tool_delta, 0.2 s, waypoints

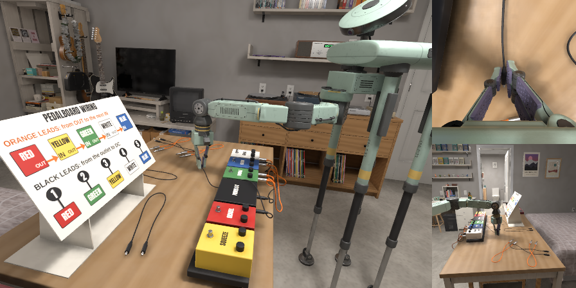R -43 427 954, 0 100 -1, -96 0 -29, 9. Base. Camera 1216, 2 33 94, 100 -5 0

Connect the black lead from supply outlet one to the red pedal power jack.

R500500420500500500491 B500500500
